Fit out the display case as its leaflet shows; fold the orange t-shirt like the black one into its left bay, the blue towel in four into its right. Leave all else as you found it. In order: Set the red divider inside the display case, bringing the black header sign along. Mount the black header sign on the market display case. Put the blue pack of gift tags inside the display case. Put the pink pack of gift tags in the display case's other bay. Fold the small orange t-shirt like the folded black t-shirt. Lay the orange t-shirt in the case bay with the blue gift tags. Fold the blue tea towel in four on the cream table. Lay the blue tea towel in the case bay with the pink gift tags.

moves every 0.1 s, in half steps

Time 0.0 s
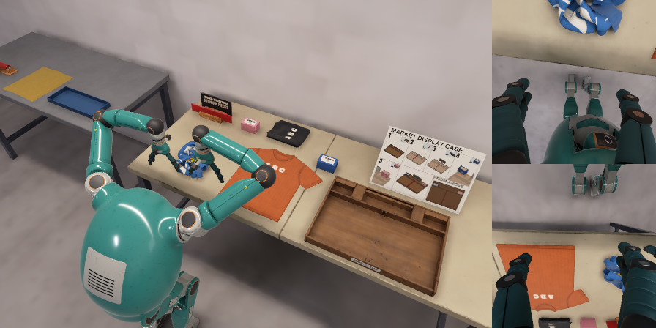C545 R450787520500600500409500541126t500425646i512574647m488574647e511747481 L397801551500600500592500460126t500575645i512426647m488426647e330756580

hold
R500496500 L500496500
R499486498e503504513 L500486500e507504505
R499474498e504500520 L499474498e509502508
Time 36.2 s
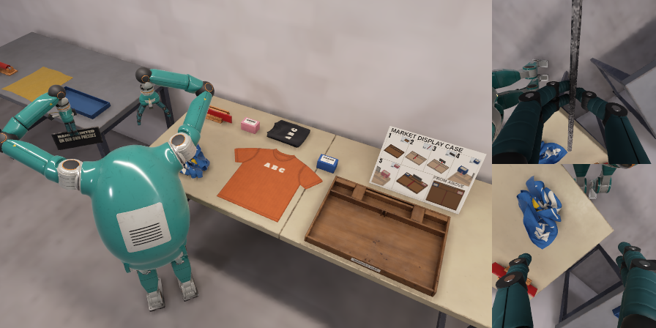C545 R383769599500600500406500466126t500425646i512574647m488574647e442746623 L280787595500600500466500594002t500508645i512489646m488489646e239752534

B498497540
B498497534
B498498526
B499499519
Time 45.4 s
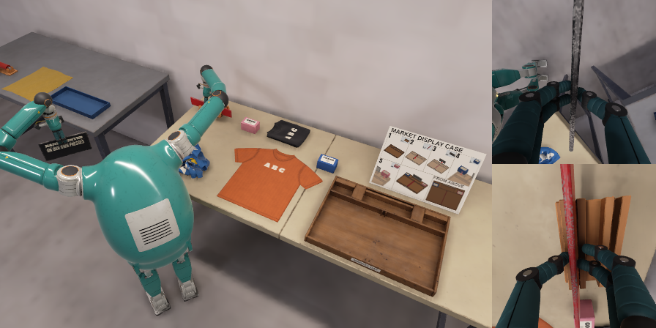C545 R439818693500600500548500588011t500487645i512520648m488510644e460759622 L270787580500600500453500588002t500509646i512490646m488490646e239751516

R497458494
R497458492
R495462491
R495478493
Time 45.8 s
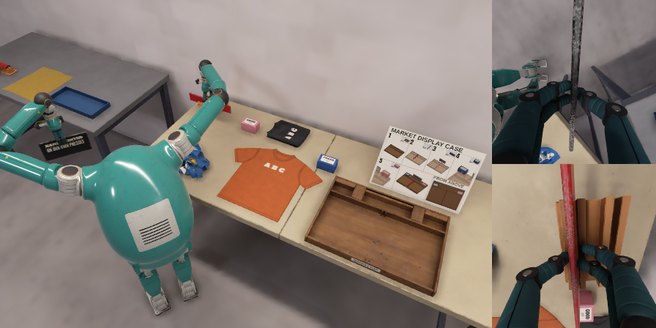C545 R439811692500600500548500588011t500487645i512520648m488510644e461756621 L270787580500600500453500588002t500509646i512490646m488490646e239751516

hold
R500498500
hold
R500502500
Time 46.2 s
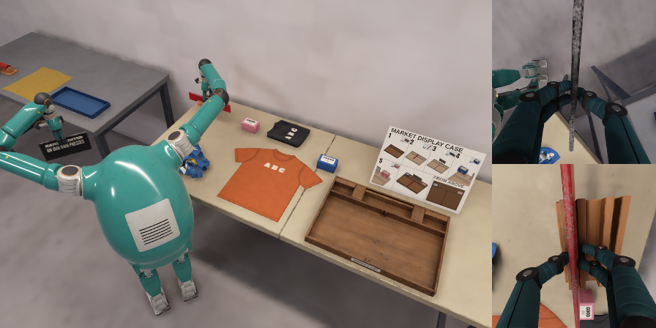C545 R438809691500600500548500588011t500487645i512520648m488510644e461756621 L270787580500600500453500588002t500509646i512490646m488490646e239751516

R502522504
R503544508
R503552510
R505548507e496510504 Le500502500
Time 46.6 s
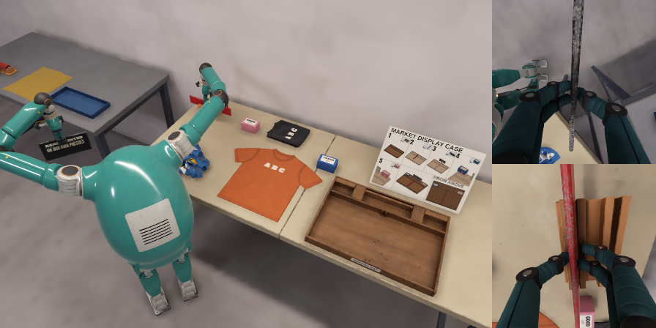C545 R439817693500600500548500588011t500487645i512520648m488510644e460759622 L270787580500600500453500588002t500509646i512490646m488490646e239751516

R504538504
R502530502
R500528500
R500526500
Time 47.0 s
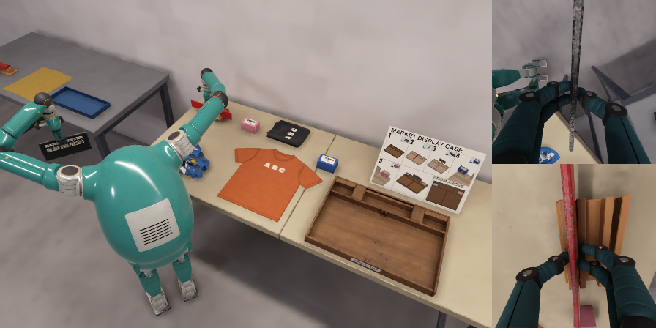C545 R439825693500600500548500587011t500487645i512520648m488510644e460761622 L270787580500600500453500588002t500509646i512490646m488490646e239752517

R500522498
R500518500
R500512500 Lt500477487i500519490
R500508500
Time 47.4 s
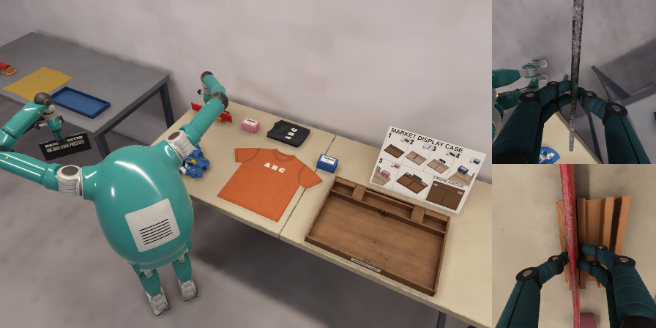C545 R439829693500600500548500587011t500487645i512520648m488510644e460763623 L270787580500600500453500588002t500509645i512490646m488490646e239752517

hold
R500502500
hold
hold
R502502500t500522488i500478491m500491496
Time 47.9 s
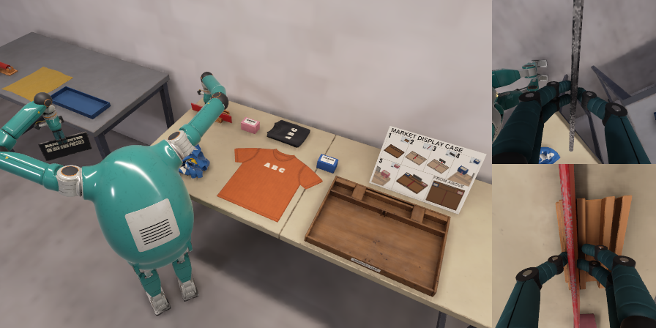C545 R439830693500600500548500587011t500487645i512520647m488510644e460763623 L270787580500600500453500588002t500509645i512490646m488490646e239752517

Rt500509495i500488496m500500499
Rt500495499i500499498m500510502
Rt500489500i500504499m500514503
Rt500488501m500513503
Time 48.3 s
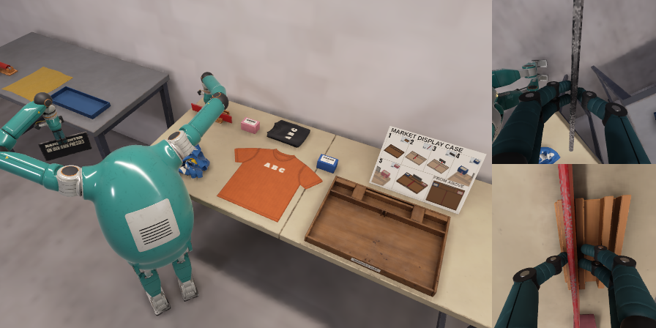C545 R440830693500600500549500587018t500483644i512519646m488517645e460763623 L270787580500600500453500588002t500509645i512490646m488490646e239752517

Rt500492501m500507501
Rt500498501m500502501
hold
R500494500
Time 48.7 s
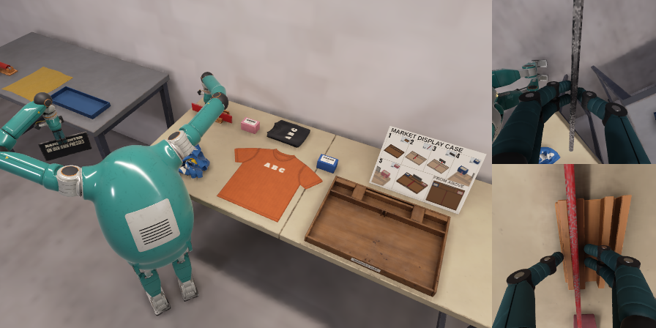C545 R439830693500600500548500587030t500476646i512523646m488523647e460763623 L270787580500600500453500588002t500509645i512490646m488490646e239752517

R500484500
R500482500
hold
hold
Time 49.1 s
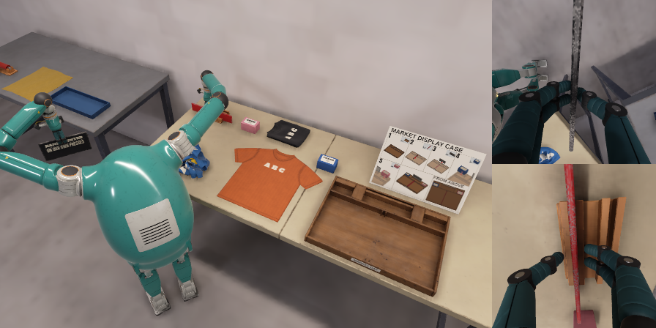C545 R439827693500600500548500587030t500476646i512523646m488523647e460762622 L270787580500600500453500588002t500509645i512490646m488490646e239752517

R500500500
hold
Rt500506500i500496501m500494500
hold
